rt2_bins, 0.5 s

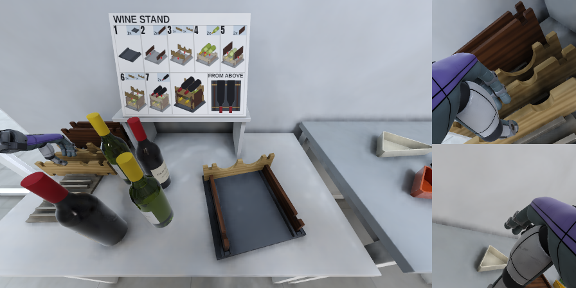R 387 -441 395, 32 -22 -92, 76 -52 39, 96, tips 15 -12 123, 21 106 124, 4 106 125, -13 107 122. L 523 548 113, 0 0 -100, -100 -2 0, 25, tips 15 -27 125, 21 -68 125, 4 -67 125, -13 -67 122. Base. Head 0 43. Camera 171 0 513, 73 0 -68, 0 -100 0

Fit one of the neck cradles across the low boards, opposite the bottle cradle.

0 128 128 128 128 128 128 0 128 128 128 128 128 128 128 128 128 128 128 128 128 128 102 128 129 128 241 128 122 128 128 135 128 128 134 128 128 134 128 128 128 128 128 128
